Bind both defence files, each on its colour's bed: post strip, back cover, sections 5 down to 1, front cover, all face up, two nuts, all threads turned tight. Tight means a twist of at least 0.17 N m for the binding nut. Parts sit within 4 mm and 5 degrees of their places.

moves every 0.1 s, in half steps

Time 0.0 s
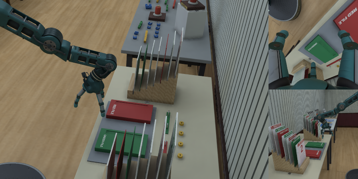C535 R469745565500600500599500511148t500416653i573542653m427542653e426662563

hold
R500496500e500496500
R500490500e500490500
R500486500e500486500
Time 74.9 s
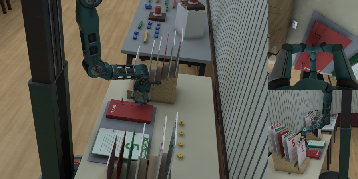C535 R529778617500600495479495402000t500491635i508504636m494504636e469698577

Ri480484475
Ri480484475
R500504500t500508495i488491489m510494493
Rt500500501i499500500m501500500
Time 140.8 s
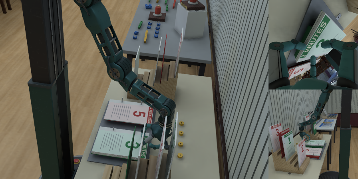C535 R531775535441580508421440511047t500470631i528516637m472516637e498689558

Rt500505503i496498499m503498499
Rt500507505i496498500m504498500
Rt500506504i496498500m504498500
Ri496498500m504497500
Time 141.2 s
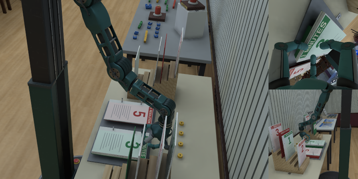C535 R531775535441580508421440511036t500476636i524514637m476514637e498689558

R502500499i496498500m504498500
R515498499500500496500m503498500
R528494496498500490500i498499500
R535480495497500486500
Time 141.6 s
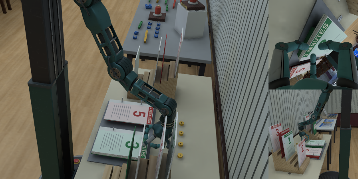C535 R535775535444583508418444511031t500477636i521512637m480512636e499688558

R534462493499500485500
R534438489499500485500
R533418481498500484500
R533400475497500480500
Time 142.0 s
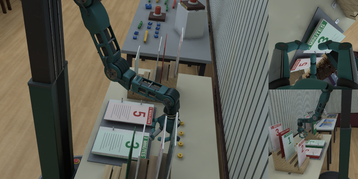C535 R543761532455589506412454512030t500477636i521512637m480512636e496690559

R534388470496500478500
R528382466496498478500
R523380464496498478500
R517380461495500476500
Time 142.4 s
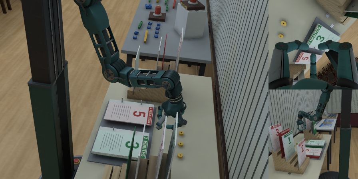C535 R549736525471596503405471512030t500477636i521512637m480512636e493691558

R516380458495500476500
R514380452495500476500
R512384448494500474500
R510386443494500472500
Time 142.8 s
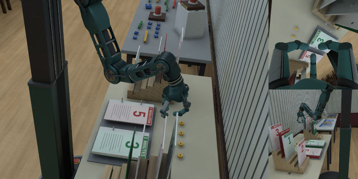C535 R552711515490600499401490513030t500477636i521512637m480512636e496688552

R506390438496500472500
R505396428496500472500
R501404418498500471500
R497410409497500469500
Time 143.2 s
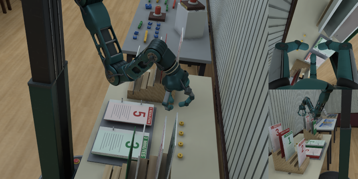C535 R554690499512599496402512513030t500477636i521512637m480512636e498682540

R495418403496500467500
R495430397496500467500
R493448391498500467500
R491482397498500467500
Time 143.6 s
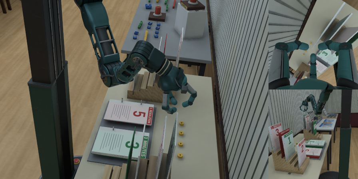C535 R553677477535594494407535512030t500477636i521512637m480512636e494675525

R489516410499500470500
R492540445500500483500
R497546480
R502532499497500499500
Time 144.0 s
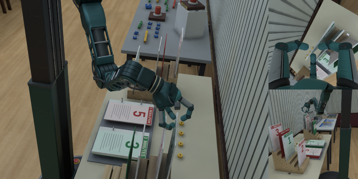C535 R552684467545589494412545512030t500477636i521512637m480512636e488675522

hold
hold
hold
R496516501
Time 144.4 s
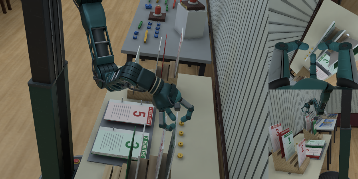C535 R552685467545589494412545512030t500477636i521512637m480512636e487676523

R497532503
R497542503
R499540503
R498532501
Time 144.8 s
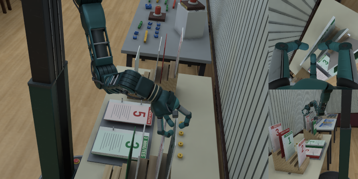C535 R552693467545589494412545512030t500477636i521512637m480512636e486679526

R498520501
R498510501
hold
R500500500
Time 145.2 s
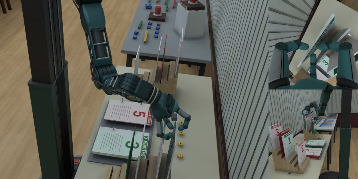C535 R551695467545589494412545512030t500477636i521512637m480512636e485680527

hold
Rt500505505
Rt500508508
Rt500508507
Rt500512503
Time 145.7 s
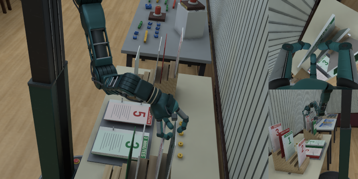C535 R551695467545589494412545512025t500484644i521512637m480512636e485680527

Rt500515499
Rt500516497
Rt500518494
Rt500521488
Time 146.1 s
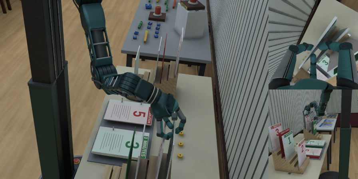C535 R551694467545589494412545512020t500495646i521512637m479512637e485680527

Rt500521486
R502504499502500499500i498499499m502499499
R502504499
Ri497499499
hold
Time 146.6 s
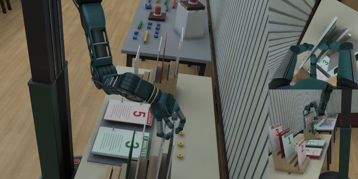C535 R551694467545589494412546512020t500496647i522513637m478513636e485680527

R500500500
R504480499
R508456499
R513430499
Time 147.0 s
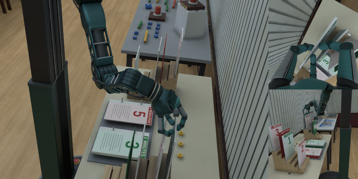C535 R552689467545589494412545512020t500496647i522513637m478513636e486678526

R511418506
R511410530
R513414557
R516436592
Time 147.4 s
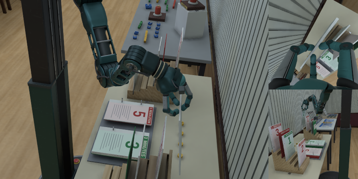C535 R555671475545589494412546512020t500496647i522513637m478513637e491674522

R519466617
R518486632500500500500
R519494634499500498500
R518502632
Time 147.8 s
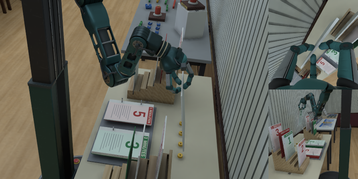C535 R559668502546589493412546512020t500496647i522513637m478513637e495680534

R518512626502498506500
R515544606504498526500
R512580581506498549500
R505604552510498565500
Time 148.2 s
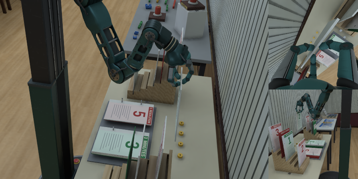C535 R561680523524597496404524512020t500496647i522513637m478513637e501684547

R498612529513500572500
R488612513513502574500
R478612510511502575500
R466610511511502573500
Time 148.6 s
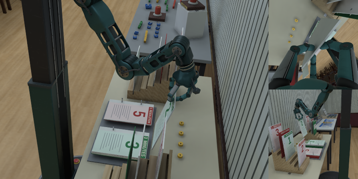C535 R556704526470595505406469513021t500497646i523513638m477513637e508681551

R456606513511502573500
R438598517510500571500
R425592522510498567500
R411588530509498558500
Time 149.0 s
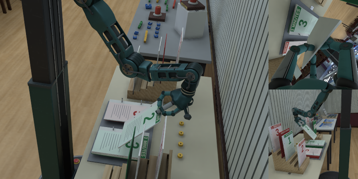C535 R541724531427568512433426509021t500497646i523513638m477513637e512679553

R408582533507498551500
R416578532504498539500
R435574525502498527500
R464564514501498515500
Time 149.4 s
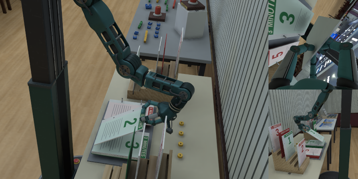C535 R525740537412546512454411506021t500497646i523513638m477513638e509683556

R487550505
R500526500
hold
hold
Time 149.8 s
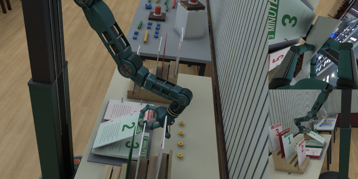C535 R524745537412546512455411506021t500497646i523513638m477513638e510682555

hold
R502508499499502498500
R506518498500504496500
R506522500501504491500
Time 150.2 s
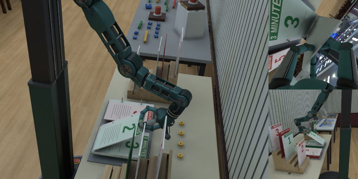C535 R525747537413548514453412506021t500497646i523513638m477513638e510682555

R506520500499502487500
R504518499497500482500
R504516499495500476500
R503514501495500476500
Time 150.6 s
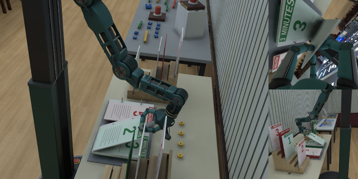C535 R526751536421560513440420509021t500497646i523513637m477513637e504685557

R504516500495500476500
R508524499497500480500
R510534498499500485500
R510538498498500490500
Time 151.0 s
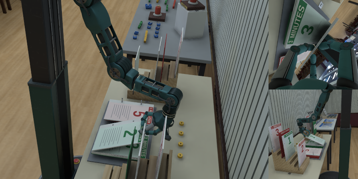C535 R528757536429570512431428510021t500496647i523513637m477513637e499689559

R510536498498500490500
R508530499498500490500
R506524500499500492500
R504522500498500494500
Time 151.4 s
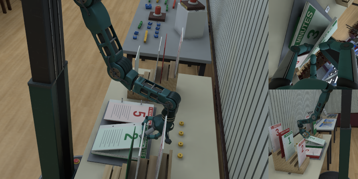C535 R530764536433574511427433511021t500496647i523513636m477513636e499689559

R506520498498502494500
R506522498499500492500
R506524498499500492500
R503524501499500492500
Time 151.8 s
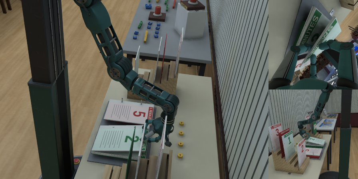C535 R531769536437577510424436512021t500496647i523513636m477513636e499689558

R503522501499500492500
R502524499499500492500
R502522499498500494500
R500514500499500496500
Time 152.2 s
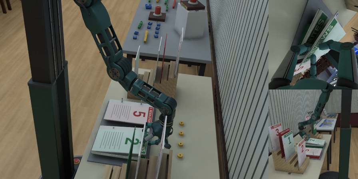C535 R532773536440579509422439512021t500496648i522513635m478513635e498689558

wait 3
Rt500510493i498499500m502499500
Rt500500499i499500500m501500500
Rt500499500i501500500m499500500
Rt500498499i502501500m498501500
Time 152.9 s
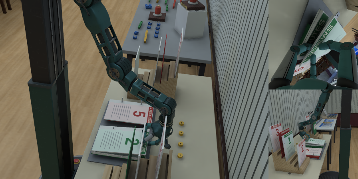C535 R531774536440580509421440512021t500494648i522513635m478513635e498689559

Rt500498499i503502500m497502500
Rt500497499i504502501m496502501
Rt500488493i507504506m493504506
Rt500483492i505503505m495503505
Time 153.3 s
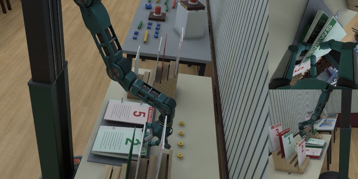C535 R531774536441580509421440512031t500489647i526515637m474515637e498689559

Rt500481488i503502501m497502501
Rt500485488i499499497m501500497
Rt500492489i497498497m503499497
R500500500t500501498i497498498m503498498
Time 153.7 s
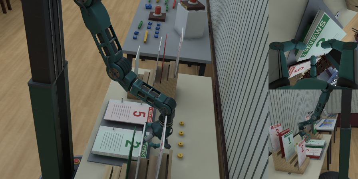C535 R532774536441580509421440512047t500469632i528516637m472516637e498689559

Rt500507504i496498499m504498499
Ri496498499m504498499
Rt500505503i496498500m504497500
Ri496498500m504497500
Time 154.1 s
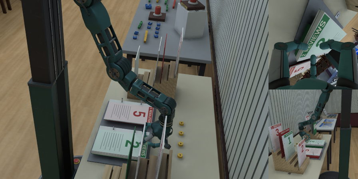C535 R532774536441580509421440512036t500476636i524514636m476514636e498689559

Ri496498500m504498500
hold
R504500499499500498500
R518500497500500494500
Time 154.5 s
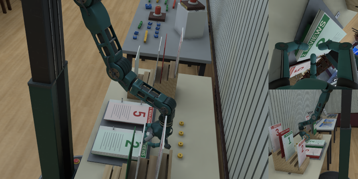C535 R532774536441580509421440512030t500477636i520512636m480512636e498689559

R533492496500500489500
R540474493499500485500
R541454489498500484500
R543434477498498484500
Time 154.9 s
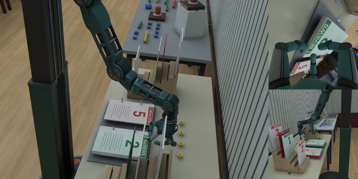C535 R540769534449586509415448513030t500477636i520512636m480512636e498689559

R546418463497496482500
R551404453498496479500
R550396445500496477500
R549392438500494477500
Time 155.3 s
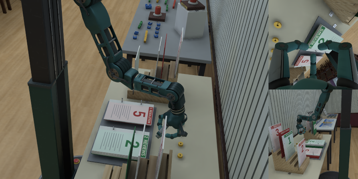C535 R550749525463593506408462511030t500477636i520512636m480512636e498688556

R544394436498494477500
R539394434497494475500
R534394431498494473500
R526394428498496471500
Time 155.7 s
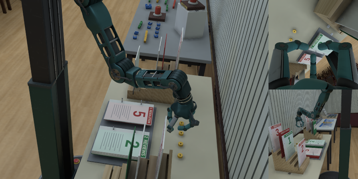C535 R559727511480598503402480507030t500477636i520512636m480512636e502684548

R516392425498496471500
R502394422497498469500
R491394420496500467500
R476400419495502465500
